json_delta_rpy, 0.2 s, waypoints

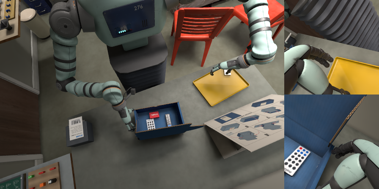R 390 -113 111, 2 27 -96, 99 -16 -3, 81, tips 13 -11 103, 18 89 104, 3 89 105. L 270 398 105, 1 -1 -100, 30 95 0, 64, tips 12 -2 105, 18 -81 105, 3 -78 105. Base. Camera 555 -33 803, -38 -1 -93, 25 96 -11

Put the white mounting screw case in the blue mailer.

{"right": {"position": {"x": 0.1, "y": 0.0, "z": -0.2}, "thumb": {"thumb_x": 0.0, "thumb_y": -0.2, "thumb_z": 0.2}, "middle": {"middle_x": 0.0, "middle_y": 0.2, "middle_z": 0.0}}, "left": {"position": {"x": -12.5, "y": 48.8, "z": -5.0}, "rotation": {"roll": 0.5, "pitch": 0.1, "yaw": -1.4}, "grip": 0.80, "thumb": {"thumb_x": 0.1, "thumb_y": 1.5, "thumb_z": -0.2}, "index": {"index_x": 0.0, "index_y": 2.6, "index_z": 0.0}, "middle": {"middle_x": 0.0, "middle_y": -0.7, "middle_z": 0.0}}, "base": {"forward": 0.1, "left": 0.0, "turn_left": 0.0}}
